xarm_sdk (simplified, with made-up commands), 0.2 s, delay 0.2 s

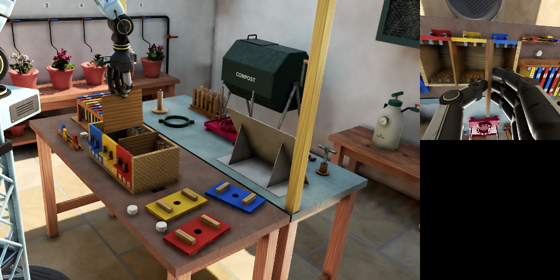R 521 -252 326, 10 5 -99, 60 79 10, 2, tips 0 -15 175, 30 11 178, 0 11 178, -30 11 178. Base. Camera -967 -970 832, 90 20 -40, 25 -97 7
arm.set_servo_cartesian([520.7, -251.6, 325.8, 174.4, 2.9, 142.3])
arm.set_gripper_position(12)
arm.move_thumb(0.0, -14.8, 175.1)
arm.move_index(30.3, 10.5, 177.6)
arm.move_middle(0.0, 10.6, 177.8)
arm.move_ring(-30.3, 10.9, 177.7)
base.move(0.0, 0.0, 0.0)

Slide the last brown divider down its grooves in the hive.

arm.set_servo_cartesian([524.8, -255.0, 318.9, 174.4, 0.7, 142.3])
arm.set_gripper_position(3)
arm.move_thumb(0.0, 0.6, 168.2)
arm.move_index(30.3, 3.3, 174.5)
arm.move_middle(0.0, 3.0, 174.5)
arm.move_ring(-30.3, 2.9, 174.6)
